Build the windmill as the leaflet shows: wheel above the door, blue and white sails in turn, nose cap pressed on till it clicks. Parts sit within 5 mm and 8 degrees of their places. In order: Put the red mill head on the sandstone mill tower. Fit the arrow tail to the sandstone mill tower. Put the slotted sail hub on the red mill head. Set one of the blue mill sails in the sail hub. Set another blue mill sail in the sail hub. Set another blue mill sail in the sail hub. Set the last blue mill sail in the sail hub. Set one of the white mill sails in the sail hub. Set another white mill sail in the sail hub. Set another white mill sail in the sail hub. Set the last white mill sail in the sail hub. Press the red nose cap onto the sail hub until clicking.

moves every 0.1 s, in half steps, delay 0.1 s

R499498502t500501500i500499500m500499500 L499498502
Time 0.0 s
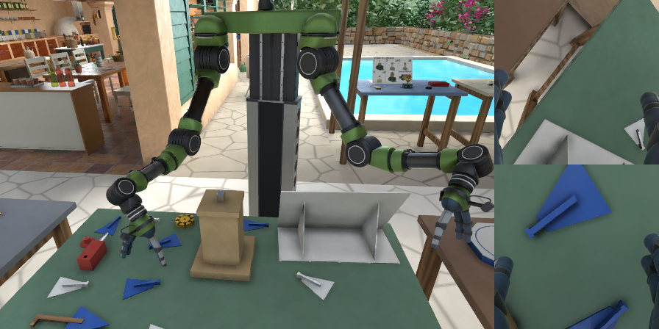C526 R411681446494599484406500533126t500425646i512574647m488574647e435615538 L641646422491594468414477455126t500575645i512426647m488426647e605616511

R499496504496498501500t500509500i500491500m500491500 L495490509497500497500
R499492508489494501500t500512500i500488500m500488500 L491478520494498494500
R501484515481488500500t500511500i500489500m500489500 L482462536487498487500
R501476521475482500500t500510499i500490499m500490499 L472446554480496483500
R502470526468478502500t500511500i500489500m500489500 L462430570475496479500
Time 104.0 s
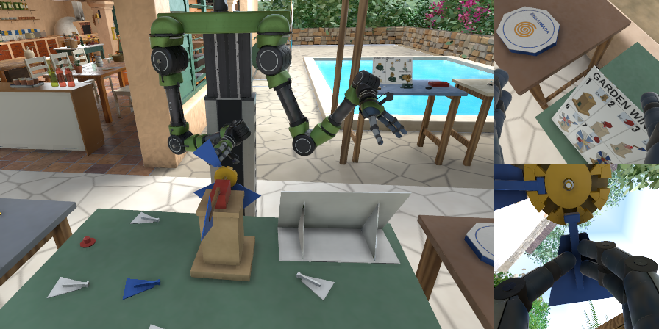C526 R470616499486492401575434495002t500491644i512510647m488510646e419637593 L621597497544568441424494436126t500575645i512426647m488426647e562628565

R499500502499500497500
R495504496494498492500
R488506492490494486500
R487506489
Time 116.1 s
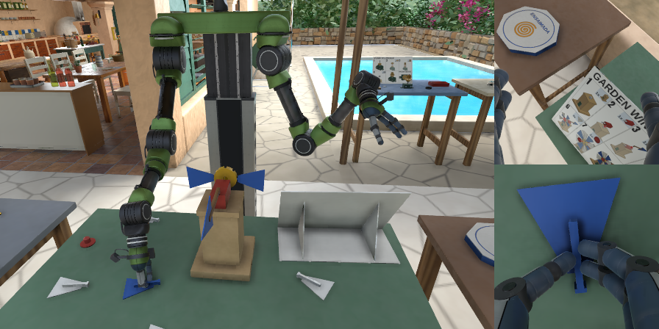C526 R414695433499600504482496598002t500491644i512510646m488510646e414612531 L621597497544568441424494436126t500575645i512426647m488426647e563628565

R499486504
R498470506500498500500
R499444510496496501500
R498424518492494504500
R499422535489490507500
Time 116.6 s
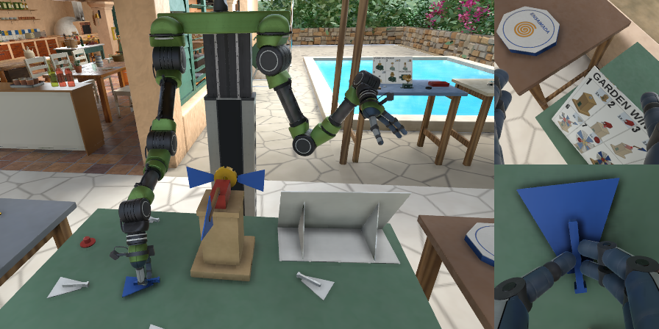C526 R414691434499600504481496598002t500491644i512510646m488510646e415614533 L621597496544568441424494436126t500575645i512426647m488426647e563628565

R497430554486486510500
R497442573482484511500
R497446587481482513500
R499446601479480514500
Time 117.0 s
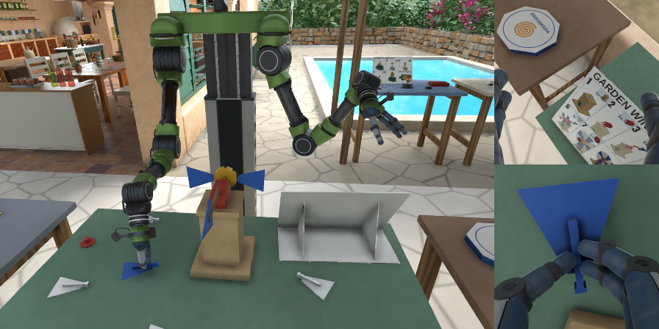C526 R413680440494600496475503597002t500491644i512510646m488510646e415624546 L621597497544568441424494436126t500575645i512426647m488426647e563628565

R497442611477480518500
R498438621477480518500
R498434628477480518500
R499432630479478518500
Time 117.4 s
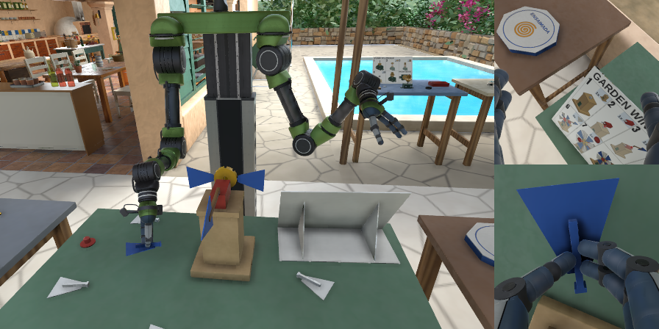C526 R413671456487597482464512592002t500491644i512510646m488510646e416633568 L621597497544568441424494436126t500575645i512426647m488426647e563628565

R501432631481478519500
R503432633483478520500
R505436634487478521500
R506440637489474522500
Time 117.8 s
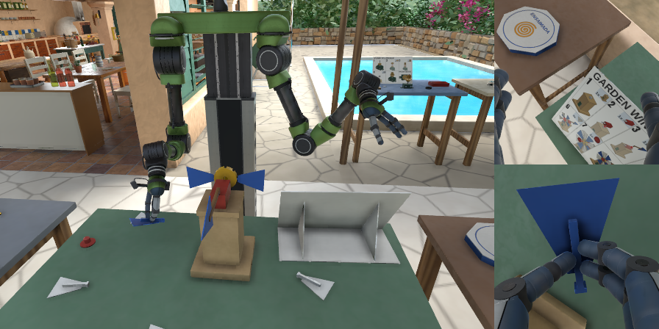C526 R413660477480593469451518585002t500491644i512510646m488510646e417637592 L621597497544568441424494436126t500575645i512426647m488426647e563628565

R508450637493472523500
R512468637498466525500
R516486631504464527500
R523508621508460526500
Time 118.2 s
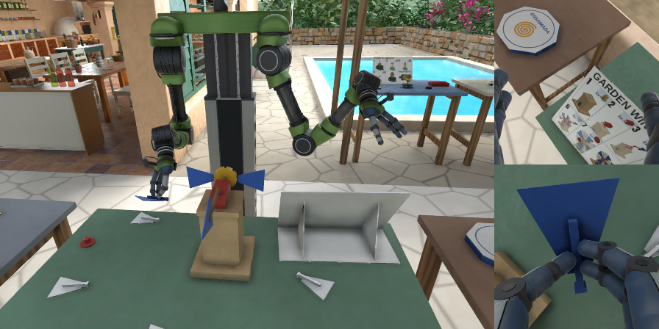C526 R414651499474588460437516576002t500491644i512510646m488510646e417635615 L621597497544568441424494436126t500575645i512426647m488426647e563628565

R532522607509458524500
R547524593506458525500
R561518577503458524500
R578504557493460521500
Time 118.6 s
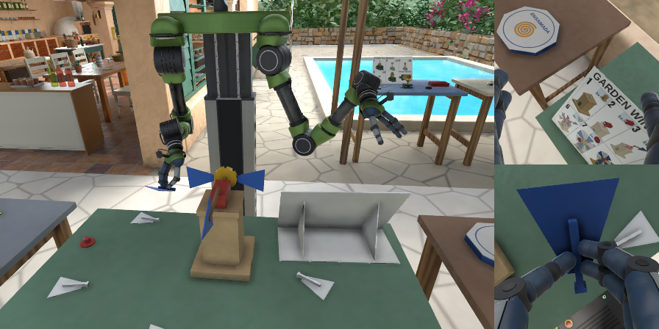C526 R419653517471586457420502560002t500491644i512510646m488510646e414628634 L621597497544568441424494436126t500575645i512426647m488426647e563628565

R589492537486464517500
R596480515475468511500
R600468497468472508500
R597460481461476508500
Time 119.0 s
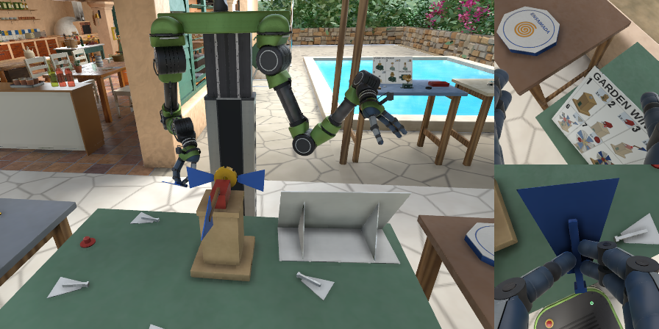C526 R432652524471579446409496542002t500491644i512510646m488510646e397623638 L621597497544568441424494436126t500575645i512426647m488426647e563628565

R590454470457478509500
R582450462453482508500
R575446457453484508500
R571442456451486509500
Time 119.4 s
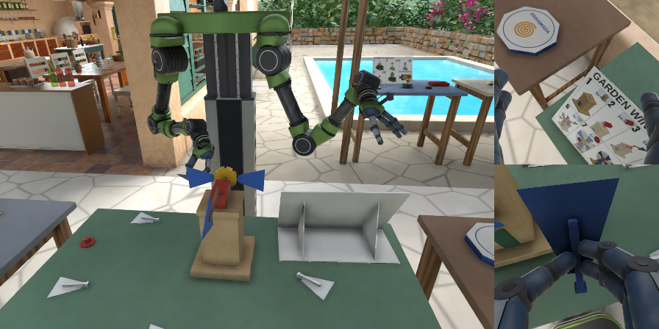C526 R447645519475563427405499531002t500491644i512510646m488510646e386625627 L621597497544568441424494436126t500575645i512426647m488426647e563628565

R569438457452488512500
R566434459452490512500
R566430459452492512500
R567428463450492511500
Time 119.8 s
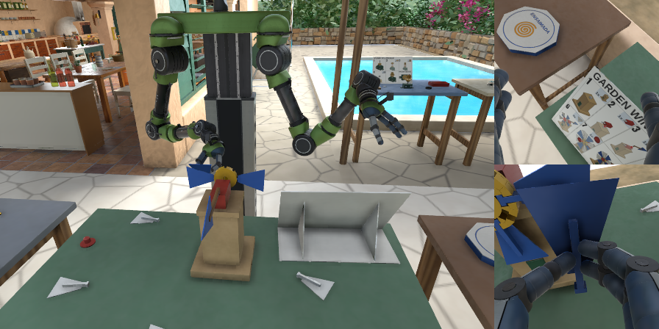C526 R459635512478540411403501524002t500491644i512510646m488510646e387629618 L621597497544568441424494436126t500575645i512426647m488426647e563628565

R570426466450492511500
R574424467450490511500
R576424468453490510500
R565434462459490510500
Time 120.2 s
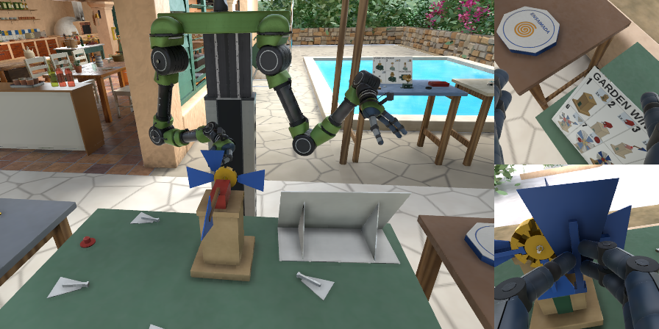C526 R471623505480513403402501520002t500491644i512510646m488510646e394633610 L621597497544568441424494436126t500575645i512426647m488426647e563628565

R549448459468492508500
R528468467
hold
R502492494
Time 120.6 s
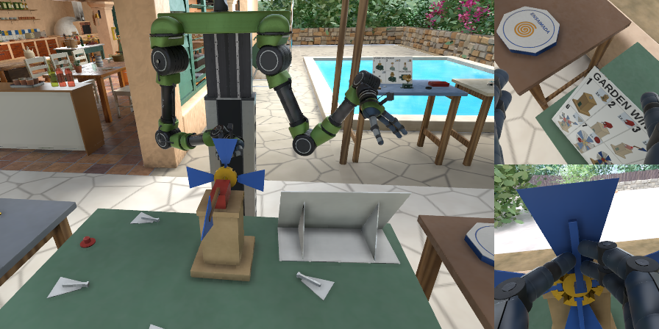C526 R480613499485493401401500515002t500491644i512510646m488510646e402635605 L621597496544568441424494436126t500575645i512426647m488426647e563628565

R497496501498500499500
hold
hold
hold
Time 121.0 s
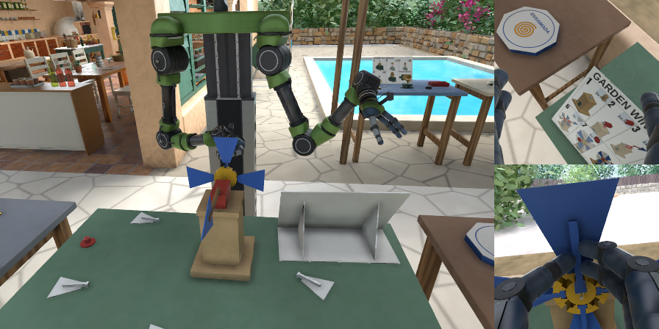C526 R481612498485491402401500515002t500491644i512510646m488510646e403635605 L621597497544568441424494436126t500575645i512426647m488426647e563628565

R499500502
R499500497498500499500
R497500489496502499500
R495500484494504498500
R495500484
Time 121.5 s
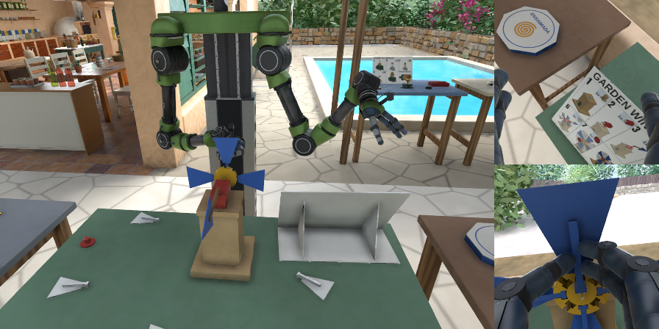C526 R481612497485490402401500515002t500491644i512510646m488510646e403635604 L621597497544568441424494436126t500575645i512426647m488426647e563628565

R496500488
R496500492
hold
R498500499
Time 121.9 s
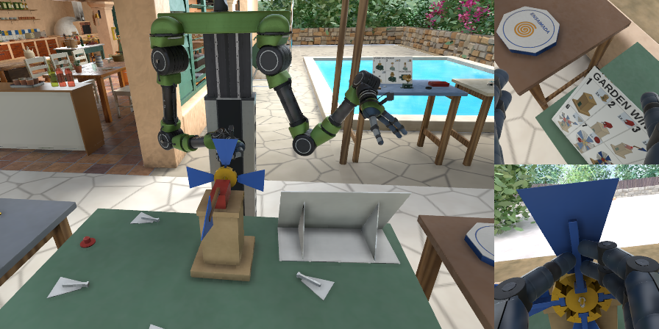C526 R480612494483489402401501517002t500491644i512510646m488510646e405636604 L621597496544568441424494436126t500575645i512426647m488426647e563628565

R498500499t500517492m500483493
R498500499503500499500
R497498497507500498500
R497496497511500497500
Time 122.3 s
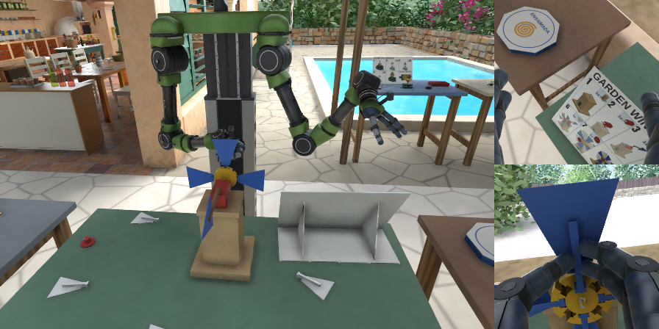C526 R480613494483489402401501517002t500491644i512510646m488510646e405636604 L621597497544568441424494436126t500575645i512426647m488426647e563628565

R497494495513500498500
R497494495513500498500
R497496495511500499500
hold
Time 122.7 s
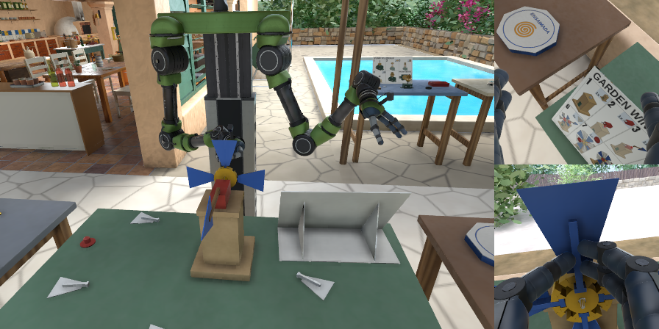C526 R480612493483496402401501517002t500490644i512510646m488510646e406636603 L621597497544568441424494436126t500575645i512426647m488426647e563628565

hold
hold
hold
hold
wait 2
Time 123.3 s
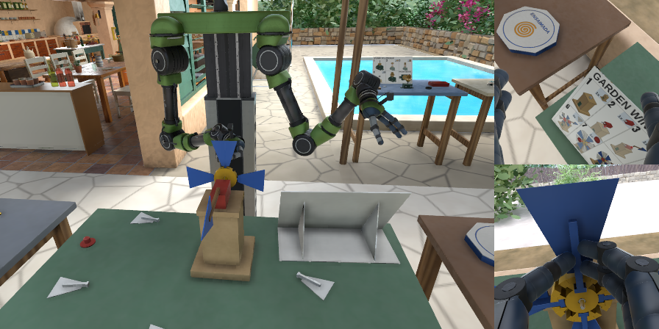C526 R480612492483499401401501517002t500490644i512510646m488510646e407636602 L621597497544568441424494436126t500575645i512426647m488426647e563628565

R497498503
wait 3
R498498499
R497498495
R499498491
R497498491
R496498492
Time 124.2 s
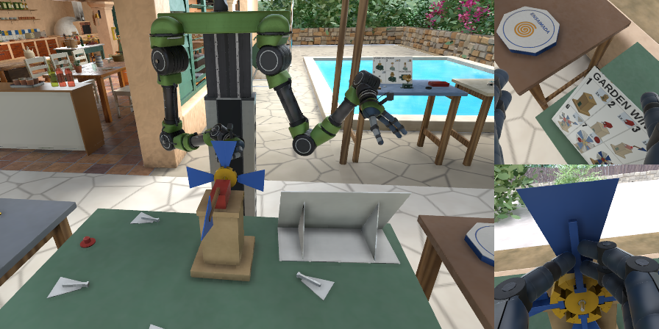C526 R480612491483499401401501517002t500490644i512510646m488510646e407636602 L621597497544568441424494436126t500575645i512426647m488426647e563628565

hold
R497500497
hold
R498498499
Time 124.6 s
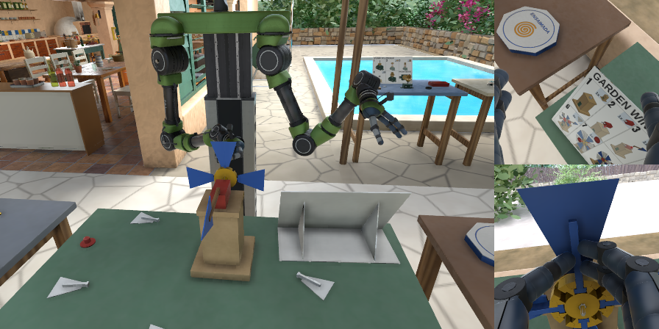C526 R480612490483499401401501517002t500490644i512510646m488510646e408636602 L621597496544568441424494436126t500575645i512426647m488426647e563628565

hold
hold
hold
hold
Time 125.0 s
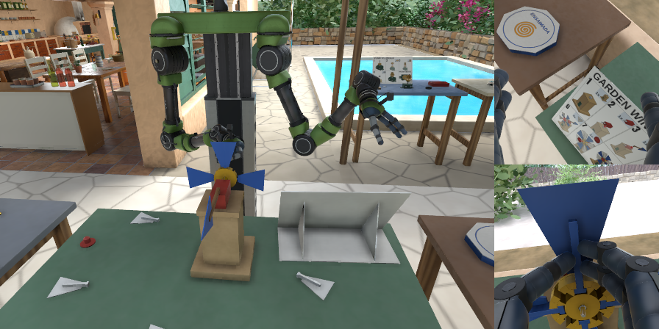C526 R480612490483499401401501517002t500490644i512510646m488510646e408636602 L621597497544568441424494436126t500575645i512426647m488426647e563628565

hold
Rt500509496i500492497m500491496
R499500504t500501500i500499500m500499500
R498500506t500498500i500501500m500501500
Rt500498500i500503500m500503500
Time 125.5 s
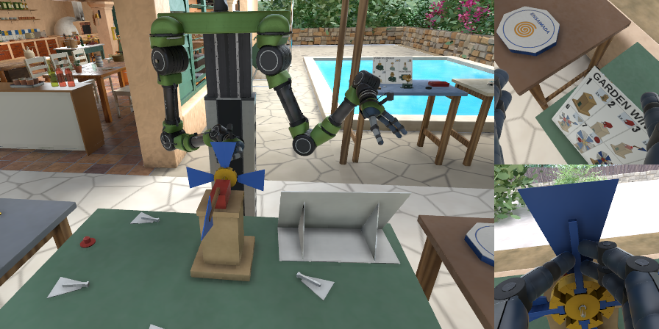C526 R480612490483499401401501517003t500490645i512510646m488510647e408636602 L621597497544568441424494436126t500575645i512426647m488426647e563628565

R498498506t500497499i500504499m500504499
R499498508t500495500i500505500m500506500
R501498517m500504500
R504500533
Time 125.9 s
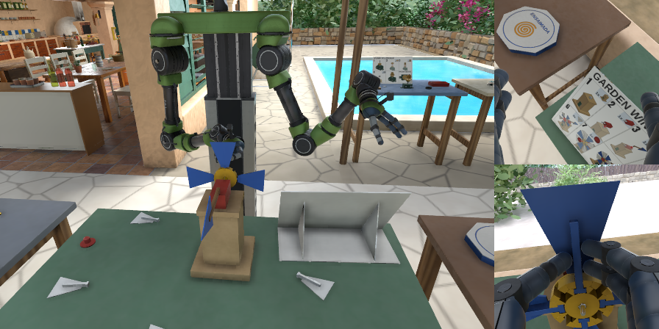C526 R480612490483498401401501517011t500486644i512514646m488514646e408636602 L621597497544568441424494436126t500575645i512426647m488426647e563628565

R507500568t500498501m500501500
R504502598502500501500i500501500
R467502601500500500500
R425500581
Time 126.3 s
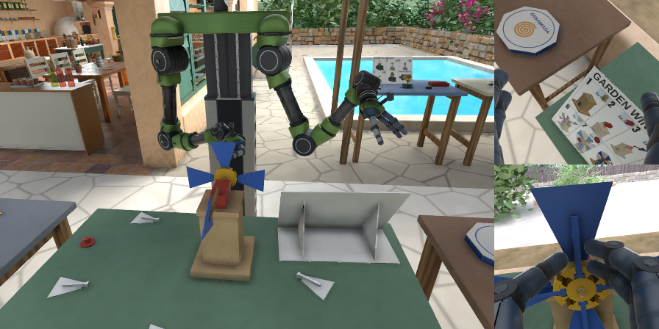C526 R481612499483499401401500517017t500482645i512516646m488517646e403636603 L621597496544568441424494436126t500575645i512426647m488426647e563628565

R404498555
R408496537
R438496522
R468496513
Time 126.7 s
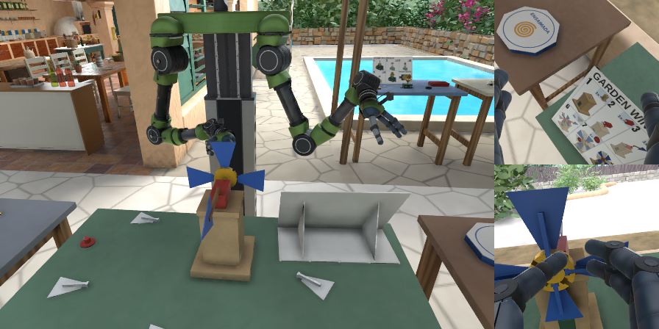C526 R468612510483499401401501517018t500482646i512517646m488517646e388631612 L621597497544568441424494436126t500575645i512426647m488426647e563628565

hold
hold
R497498501
hold
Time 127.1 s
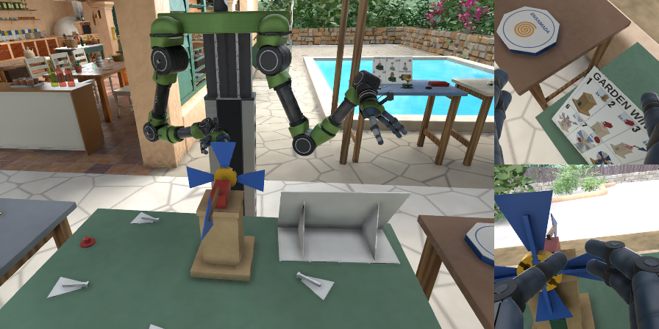C526 R465612511483499401401501517018t500482646i512517646m488517646e385629615 L621597497544568441424494436126t500575645i512426647m488426647e563628565

R497496501 L497494503
R497488501e500490500 L497486503e500488500
R499474502e500476500 L497474501e500476500
R499460502e500460500 L499458502e500460500
R499446502e500450500 L499446502e503450499
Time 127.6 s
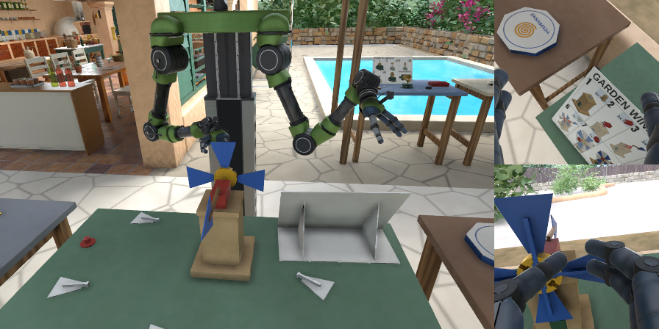C526 R465611511483499401401501517018t500482646i512517646m488517646e385628615 L621596497544568441424494436126t500575645i512426647m488426647e563627565

R497434501e503446499 L499432504e508442496
R497434501e503444499 L497434503e505440497
R497434501e502444501 L497434503e505440497
R497440501e500444500 L497440501e503442499
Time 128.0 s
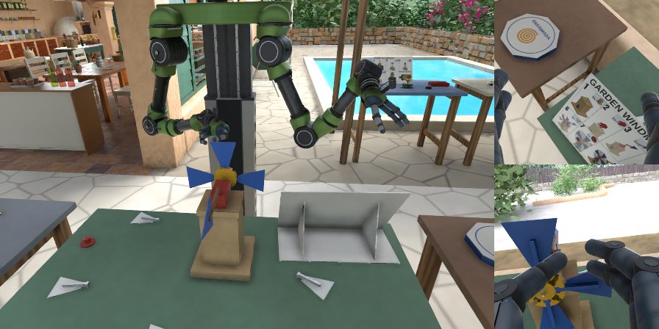C526 R465601511483499401401501517018t500482646i512517646m488517646e385620614 L621586497544568441424494436126t500575645i512426647m488426647e564618564

R497444503e500444500 L497442501e500444500
R497446503e500444500 L497444501e500446500
R499446504e500446500 L497444503e500446500
R499448502e500446500 L497446503e497446501
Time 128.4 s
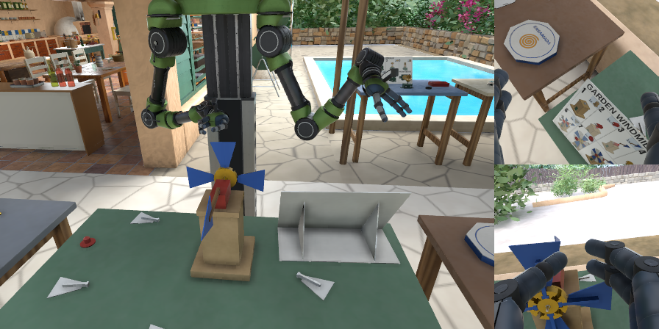C526 R465591511483499401401501517018t500482646i512517646m488517646e385610615 L621577497544568441424494436126t500575645i512426647m488426647e564609564

R499446502e500444500 L499446504e497446501
R497444501e500444500 L499444502e500444500
R497444501e500444500 L499444502e500444500
R497444503e500444500 L497442501e500444500
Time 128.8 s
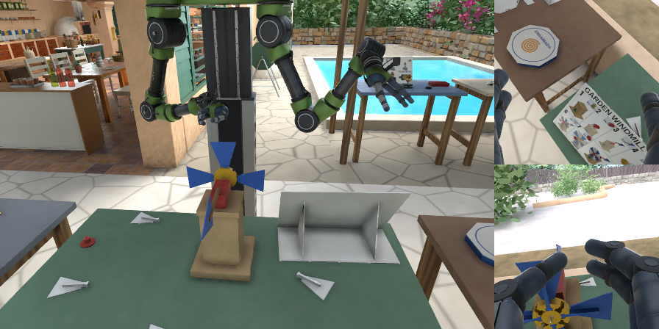C526 R465583511483499401401501517018t500482646i512517646m488517646e385602614 L621568497544568441424494436126t500575645i512426647m488426647e564600564

R497444503e500444500 L497442503e500444500
R499444504e500444500 L497442503e500446500
R499450502e500444500 L497448503e495448503
R499460502e497448501 L499460502e490454505
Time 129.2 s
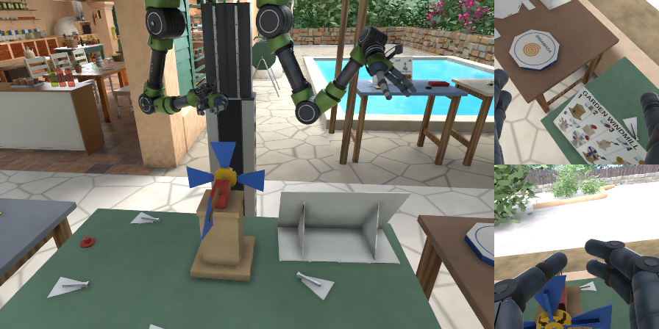C526 R465574511483499401401501517018t500482646i512517646m488517646e385593615 L621559497544568441424494436126t500575645i512426647m488426647e564591564

R497476501e497462501 L499476502e490468505
hold
L497494503
hold
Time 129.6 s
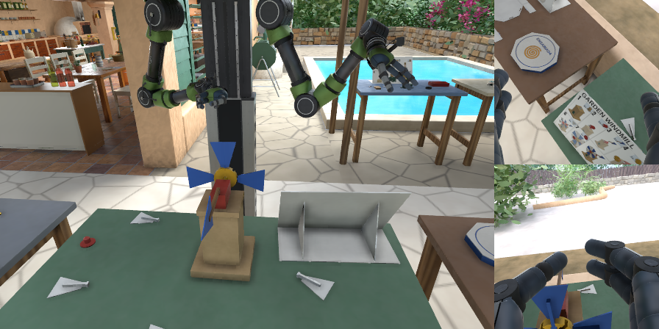C526 R465569511483499401401501517018t500482646i512517646m488517646e385586615 L621554497544568441424494436126t500575645i512426647m488426647e562585565

hold
hold
B500501499
B500504493
B500510482
